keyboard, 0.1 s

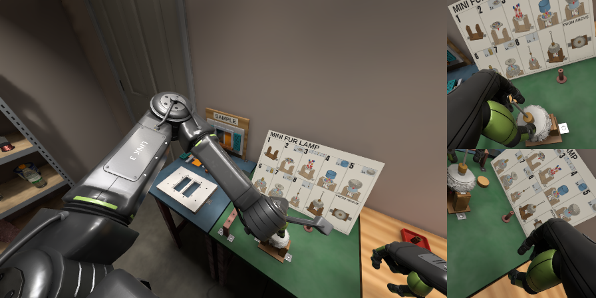R 378 460 113, 0 100 -1, -8 1 100, 15, tips 15 26 124, 15 68 125, 7 44 74, -10 40 66, -22 39 59. L 177 473 237, 26 96 -9, -34 0 -94, 22, tips 15 -21 125, 15 -72 126, 6 -43 74, -10 -41 66, -21 -39 59. Base. Camera 634, 0 61 79, 100 0 0

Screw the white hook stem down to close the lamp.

R> x1 L> r16 x1
